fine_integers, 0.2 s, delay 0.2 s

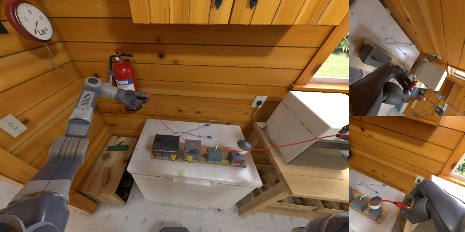R 385 -608 497, 20 39 -90, 98 -5 19, 2, tips 15 36 124, 16 59 126, 7 45 63, -10 43 56, -22 42 51. L 641 145 490, -20 -97 15, -40 22 89, 7, tips 14 -43 123, 23 -67 125, 6 -64 125, -10 -43 56, -22 -42 51. Base. Head 0 42. Camera 118 -2 828, 74 0 -67, 0 -100 0
38549,-60793,49681,-20833,-20678,-6343,158,1532,3580,12425,1551,5932,12613,694,4545,6280,-1001,4336,5580,-2181,4174,5105,64066,14455,49048,13504,-4617,2059,687,1442,-4334,12292,2315,-6691,12516,555,-6351,12482,-1010,-4339,5572,-2175,-4182,5093,0,0,0,-16,7325

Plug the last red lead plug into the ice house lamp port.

38391,-60434,49369,-20724,-20744,-6327,0,1585,4426,12184,1716,5030,12292,691,4550,6277,-1011,4347,5557,-2204,4167,5141,63746,14427,48669,13600,-4624,2030,0,1684,-5862,11659,2197,-5705,12234,538,-5572,12173,-1024,-4370,5547,-2136,-4179,5094,14,-17,2,0,7321
